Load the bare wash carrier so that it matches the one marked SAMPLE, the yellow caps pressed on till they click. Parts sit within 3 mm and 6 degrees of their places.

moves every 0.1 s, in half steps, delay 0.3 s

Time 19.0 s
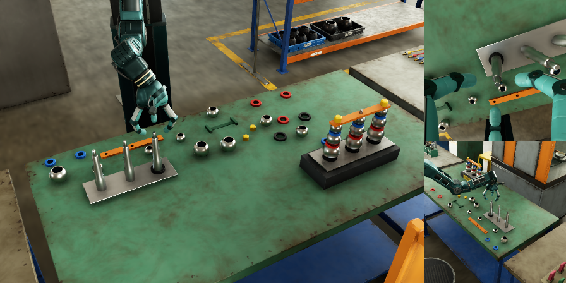C538 R457699524500600499407500537063t500461646i535520647m465520647e434658594

R582550550500510500500
R576560546500508500500
R568568544499508498500
R559576544499506498500
R549584542499504498500
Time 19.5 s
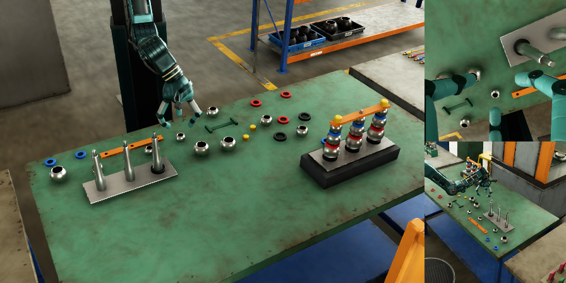C538 R477705536499600501410499544064t500460647i535520647m465520647e443664603

R541586535497502499500
R525576523
R511558512
R503532505
hold
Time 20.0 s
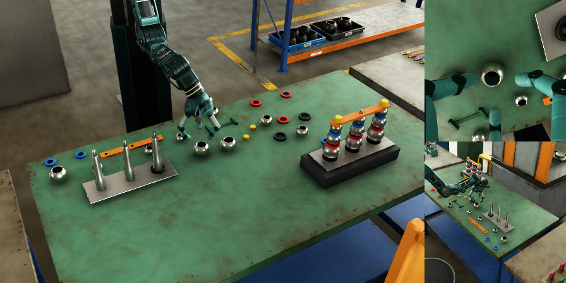C538 R490726546499600500412499548064t500460647i535520647m465520647e447670614

hold
hold
hold
R499520498
R501540497500502500500
R501548497
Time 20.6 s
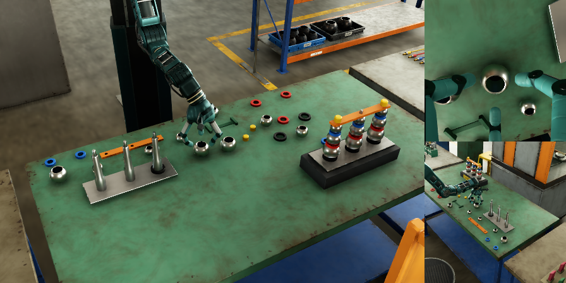C538 R491732547500600500412500548064t500460647i535520647m465520647e448671615

R500544500
R498536501
R500526500t500502498i497498496m502499496
R500514500t500506493i492496489m507496489
R500506500t500512490i490494490m510494490
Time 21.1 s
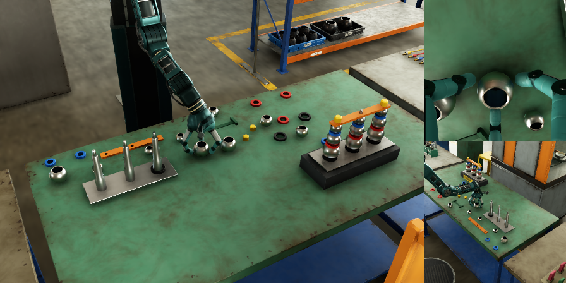C538 R491741547500600500413500549064t500460647i535520647m465520647e448670614

Ri491495494m509495494
Rt500505498i501500500m499500500
Rt500501504i495497498m505497498
Rt500503504i490494496m510494496
Rt500507500i486492493m514492493
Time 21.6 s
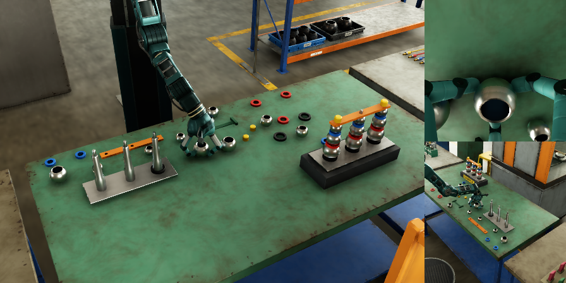C538 R491745547500600500413500549049t500468639i528516638m471516638e449669613

Ri487493494m513493494
R500498500
R500484500
R500466500t500507497
R498442496t500508497
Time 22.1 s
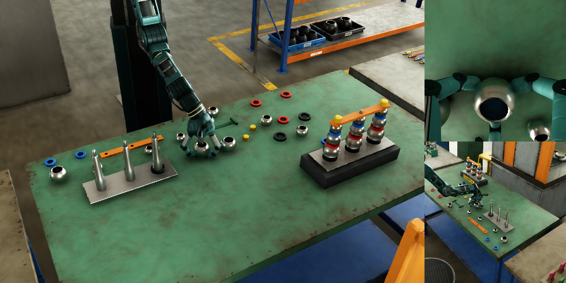C538 R491745547500600500413500549047t500468644i527516638m472516638e449669613

R491424496500504500500
R481410490500510500500i489494495m511494495
R469406484501514502500
R458408475500518504500t500506497i490495496m510495496
R450412469499524503500
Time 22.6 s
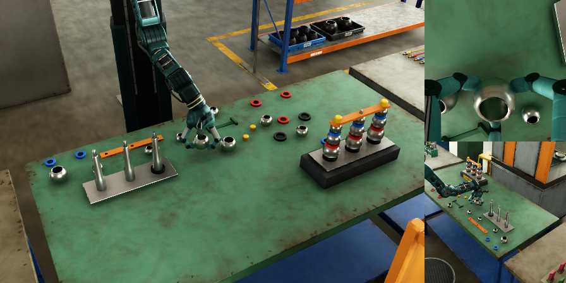C538 R490734546500600500413500549047t500468644i527516638m472516638e447671615

R442418462501528502500i491495496
R437428461503530501500m509495496
R431436455500532500500
R428444452500532500500
R426456448500532500500t500508497i490494496m510494496
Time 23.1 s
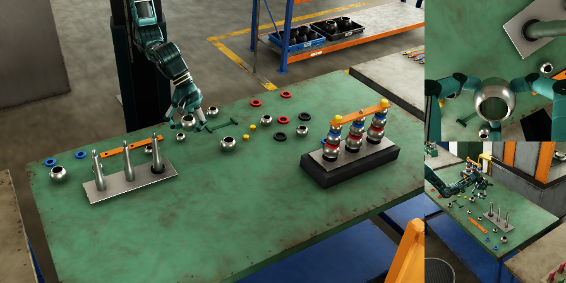C538 R479711540499600500424499565047t500468644i528516638m472516639e445669612

R429472449499530498500t500509496i489494495m511494495
R446494461499522498500i488494495m512494495
R467510476500512500500i489494495m511494495
R486510491498506501500t500508496i490494496m510495496
R497502499t500507496i490495496
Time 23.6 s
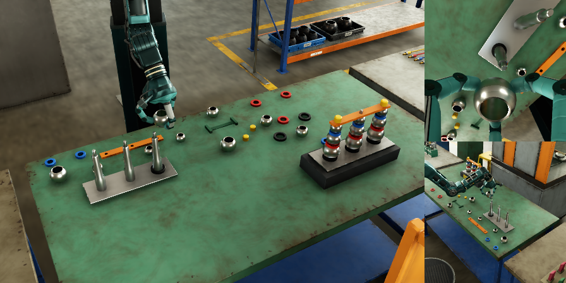C538 R460698526500600500446500584047t500468644i528516639m472516639e439664602

Rt500507497m509495497
Rt500509496i489494495m511494496
R500502500i488494495m512494495
R498520501m512494495
R499540503499500498500m512494495
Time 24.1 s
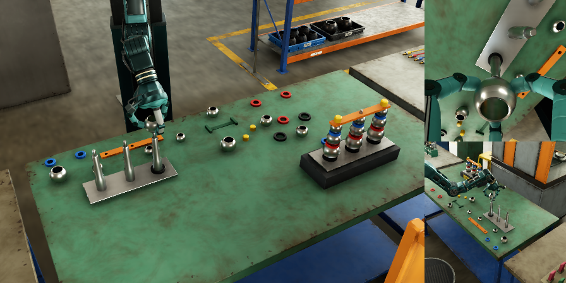C538 R456700523500600500452500588047t500468643i528516639m472516639e437663601

R499554503
R499558503
R501558502
R500556500
R500554500
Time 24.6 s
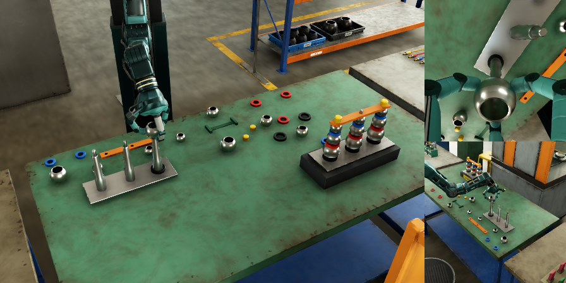C538 R456708523501600500452501588047t500468643i528516639m472516639e437664603

R498552501t500508497i491496497m509496497
R499540503t500503499i497498499m503498499
R499526503t500499501i500500501m500500501
R500510500t500498502i501500502m499500502
R500502500i501501503m499501503
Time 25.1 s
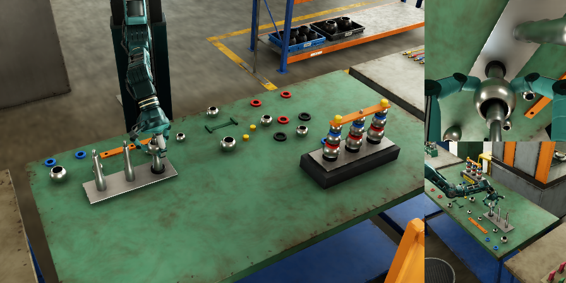C538 R456725523501600500452501588047t500468643i528516639m472516639e437665604

Rt500498503i502501504m498501504
Rt500495503i504503505m496502505
Rt500495502i504502504m496502504
Rt500496500i503502503
R500496500m498501501
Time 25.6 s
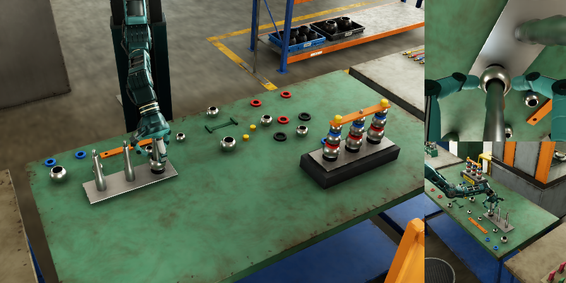C538 R455728523501600499452501588053t500465646i530517643m470517643e437665604

R500472500t500499499
R500442500
R500416500502500499500
R500404500t500502497i498499496m502499496
R500408500t500505492i496498493m504498493
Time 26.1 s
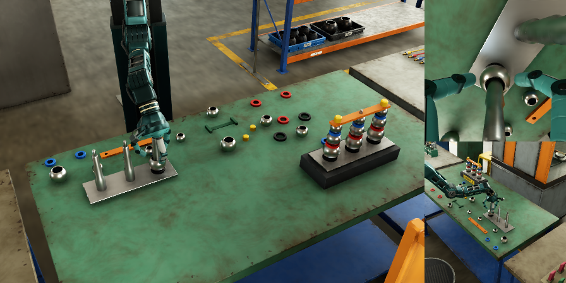C538 R455726523501600499452501588063t500460648i535520647m466520647e437666604

R505424502500498500500t500505493i496498493m504498493
R526448507500494500500
R549472517503488501500t500501502i499499500m502499500
R575488527503484501500t500502503i494497499m506496499
R592496533500480500500t500499500i500500499m500500499
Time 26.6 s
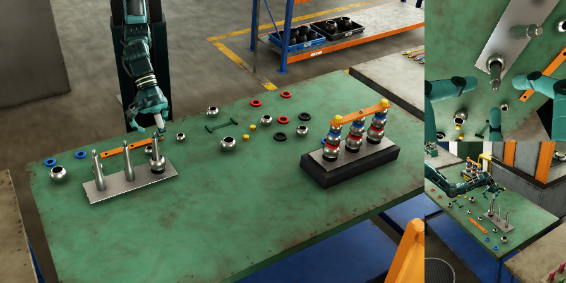C538 R456703523501600499451502587054t500464641i531518641m469518641e437664602

R599504543500478500500t500501499i498499498m502499498
R596508547500476500500t500505497i494497496m506497496
R592510551500476500500t500500498i502501500m498501500
R589512555500478500500
R587514559502478499500
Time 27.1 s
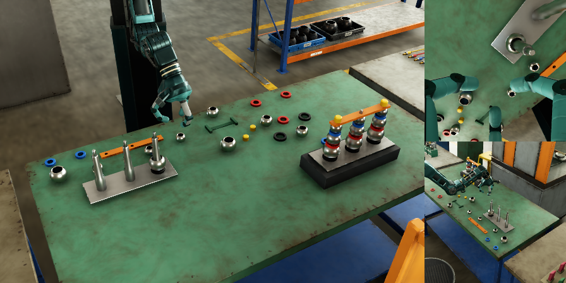C538 R476699531501600500438501579049t500466641i528516639m472516639e445664604

R586514561502476499500
R583516565500476500500
R579516569500478500500
R574518572499478498500
R573520575501476497500
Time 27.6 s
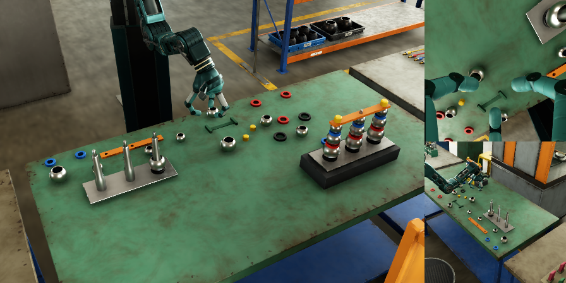C538 R500703547500600500422500563051t500466639i529517639m471517639e454666612

R568520579502476499500
R565522581500476500500
R561522583500476500500
R556524586500476500500
R551526589502478499500
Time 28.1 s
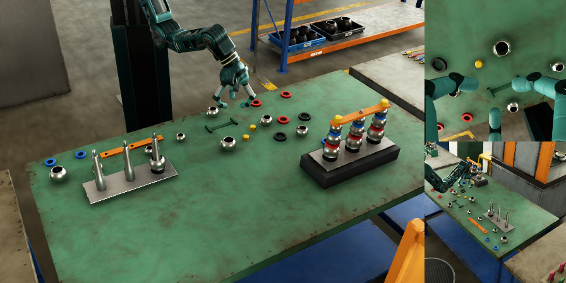C538 R520708567500600500410500544052t500466639i530517639m471517639e461669621

R547526590502478499500
R544528592500476500500
R540532594500476500500
R536534594502476499500
R530538593501476497500
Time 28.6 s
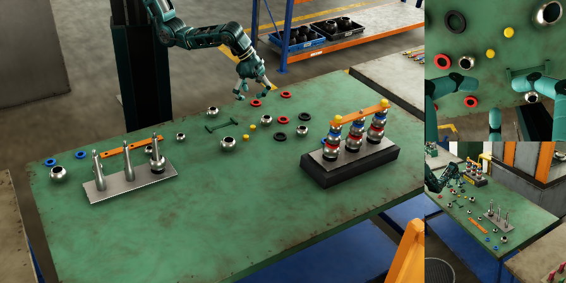C538 R535715591500600500403500524052t500466639i530517639m471517639e464671631

R523546592499478498500
R517552586500480500500
R512550562502486499500
R505544536502492499500
R501528515
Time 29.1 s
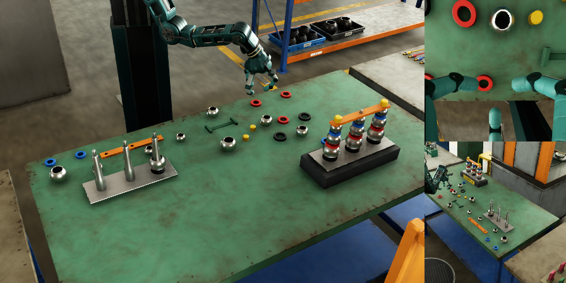C538 R543725617500600499400500502052t500466639i530517639m471517639e464674641

hold
hold
hold
hold
R501520497
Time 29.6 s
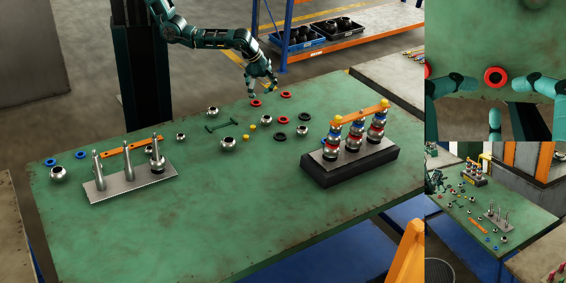C538 R545734626500600500400500494052t500466639i530517639m471517639e464674644

R501540497
R501548497
R500546500
R500536500
R500526500t500503497i497499497m502499497
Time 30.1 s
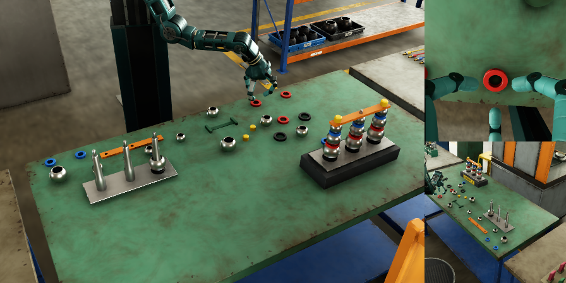C538 R545738626500600500400500495052t500466639i530517639m471517639e464674644

R500516500t500509497i493496497m507496497
R500510500t500512498i490494498m510494498
Ri490494500m510494500
Rt500496501i497498498m503498498
Rt500502497i489494492m511494492
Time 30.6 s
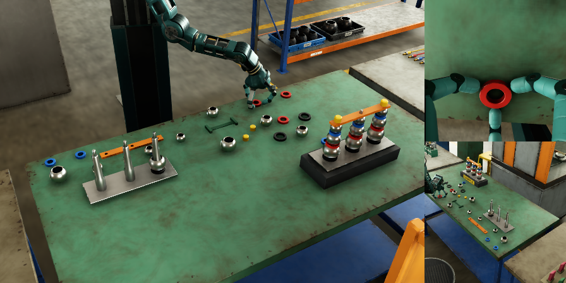C538 R545747626500600500400500495045t500469637i527516637m473516637e466673643

R498506501t500510493i482489486m518489486
Rt500513492i480489485m520489485
Rt500512494i481489487m519489487
R498498501
R499482498
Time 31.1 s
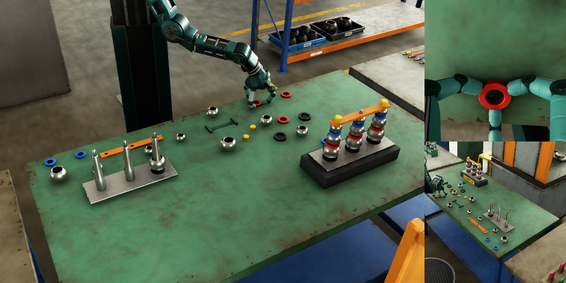C538 R545748626500600500400500495037t500473636i523513635m477513635e466673643

R500462496
R499442485500502500500
R495428469500508500500
R487424448500514500500
R480426431499518503500
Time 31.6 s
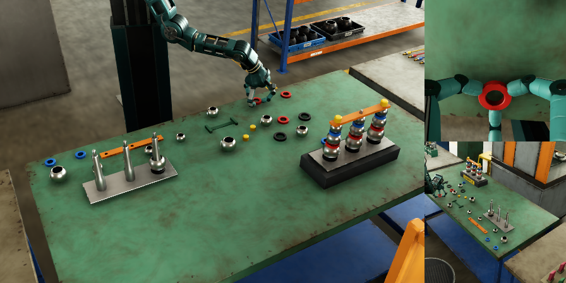C538 R545744625500600500400500495036t500473636i523513635m477513635e465674643

R474432419499520503500
R470440412501522502500
R466448409500524500500
R462452409498524501500
R456458410499524503500
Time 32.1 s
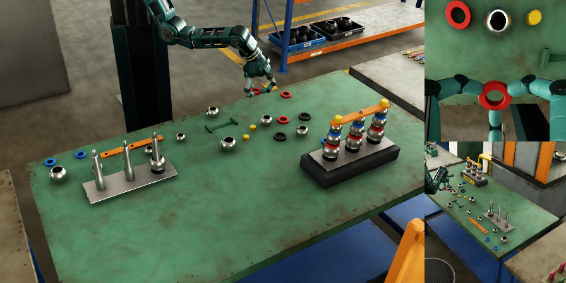C538 R541725610500600499400500508036t500473636i523513635m477513635e463674639

R451460410501524502500
R447462411500524500500
R443468412498524501500
R440470414498524501500
R436470416498524501500i482488488m518488488
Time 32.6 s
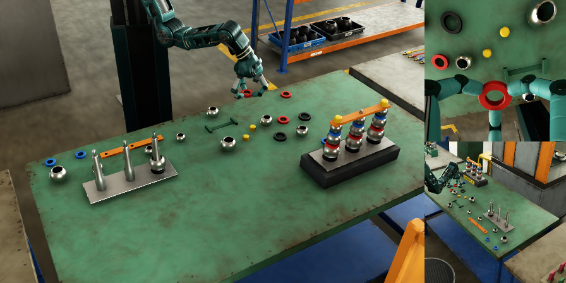C538 R530712586500600500405500530036t500473636i523513635m477513635e463671629

R431474419500524500500i482488488m518488488
R428476422501524502500i482488488m518488488
R423478425501524502500i482488488m518488488
R420480429498524501500i482488488m518488488
R417480431498524501500i482488488m518488488
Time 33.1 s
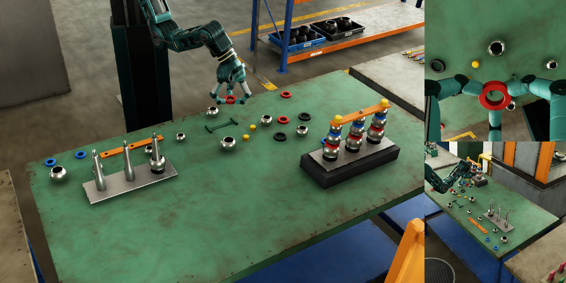C538 R514704562500600500414500551036t500473636i523513635m477513635e459669619

R414482434500524500500i482488488m518488488
R411486438500524500500i482488488m518488488
R409490442498522501500i482488488m518488488
R406492445498522501500i482488488m518488488
R405496448500522500500i482488488m518488488
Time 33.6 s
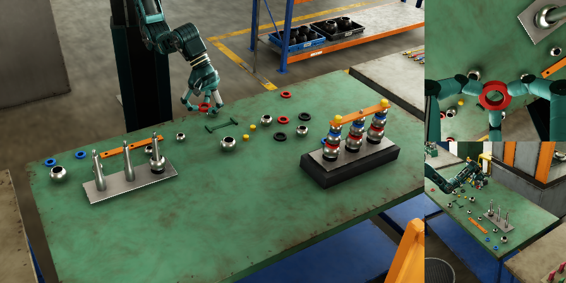C538 R492698542500600500428500569036t500473636i523513635m477513635e452666609

R404506453500522500500i482488488m518488488
R406516459498522501500t500512494i482488488m518488488
R429526472498516501500i482487488m517488488
R456532485500510500500i483487488m517487488
R481522494i483487488m517487488
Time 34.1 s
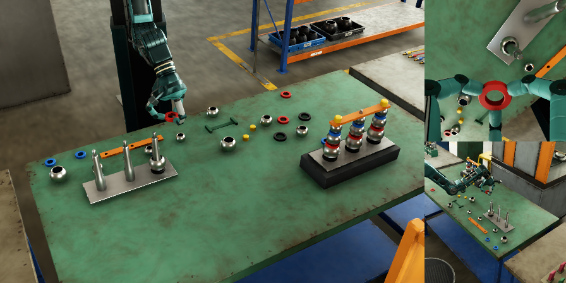C538 R467697527500600500444500583036t500473636i523513635m477513635e442663602

Ri483487488m517487488
R500500500i483487488m517487488
R500500500i483487488m517487488
R500504500i483487488m517487488
R500520500i483487488m517487488
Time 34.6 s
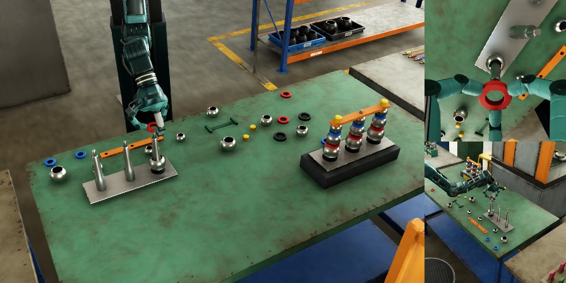C538 R456703523501600500451500587036t500473636i523513635m477513635e437663601

R498540501i483487488m517487488
R499550503i483487488m517487488
R501554502i483487488m517487488
R500556500498500501500i483487488m517487488
R500556500i483487488m517487488
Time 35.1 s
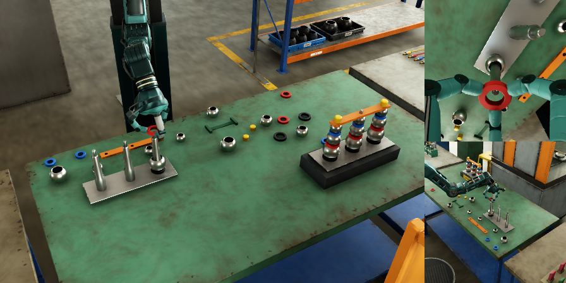C538 R455707523500600500451500587036t500473636i523513635m477513635e437664602

R500552500i483487488m517487488
R500548500t500509496i487490492m513490492
R500536500t500503499i495496498m505496498
R500524500t500499500i500500501m500500501
R500514500t500499500i501500500m499500500
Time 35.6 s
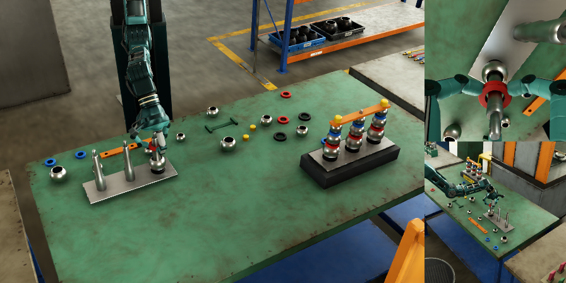C538 R455722523500600500451500587036t500473636i523513635m477513635e437665604

R500506500t500498499i501501499m499501499
Rt500498500i501501499m499501499
Rt500495502i504502502m496502502
Ri505503503m495503503
Ri504502503m496502503
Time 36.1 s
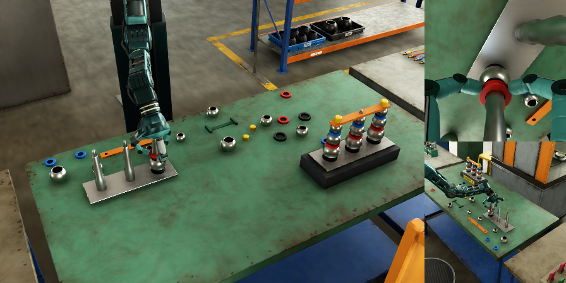C538 R455728523500600500451500587041t500471636i525514636m475514636e437665604

R500496500
R500472500
R500444500
R500418500
R501406502t500499501i501501501m499501501
